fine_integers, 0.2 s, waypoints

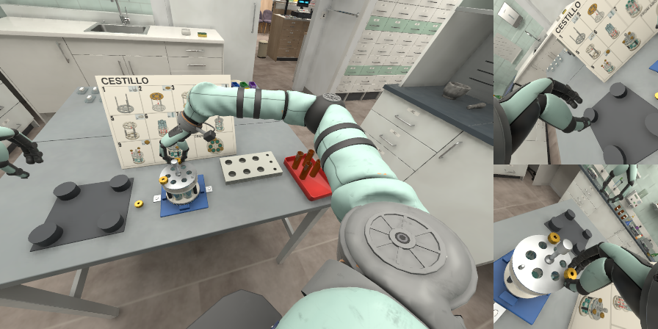R 542 -139 116, 0 -1 -100, 37 93 -1, 15, tips 12 26 104, 20 54 105, 6 54 105. L 587 135 202, 0 0 -100, -94 34 0, 28, tips 13 -19 105, 20 -59 106, 5 -60 106. Base. Camera 141 -53 496, 52 -47 -71, -60 -79 9
54207,-13908,11579,-5934,-30836,131,1523,1165,2611,10390,1999,5434,10507,577,5354,10458,58705,13482,20224,18050,-25662,25,2777,1289,-1897,10459,1969,-5911,10555,529,-5955,10552,0,0,0

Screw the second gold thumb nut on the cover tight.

54158,-13815,11629,-12597,-28776,1,30,1465,3511,10190,1912,4912,10323,469,4872,10283,58737,13512,20201,18052,-25662,23,2777,1305,-1851,10461,1966,-5918,10553,526,-5962,10548,-7,2,-3
